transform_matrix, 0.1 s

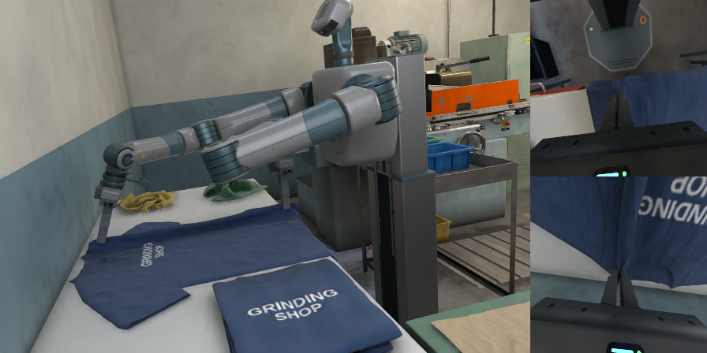R 867 -40 867, 37 1 -93, 0 100 1, 7. L 281 -39 866, 0 -1 -100, 0 100 -1, 4. Base. Camera 618 1250 1287, -21 -95 -23, -97 24 -11
right matrix: -0.927 -0.001 0.374 0.867 0.001 1.000 0.006 -0.040 -0.374 0.006 -0.927 0.867; gripper: 0.007
left matrix: -1.000 0.003 0.003 0.281 0.003 1.000 -0.006 -0.039 -0.003 -0.006 -1.000 0.866; gripper: 0.004
base: 0.000 0.000 0.000

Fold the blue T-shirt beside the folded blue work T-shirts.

right matrix: -0.928 -0.001 0.372 0.867 0.001 1.000 0.004 -0.036 -0.372 0.005 -0.928 0.874; gripper: 0.008
left matrix: -1.000 0.003 0.002 0.282 0.003 1.000 -0.003 -0.035 -0.002 -0.003 -1.000 0.872
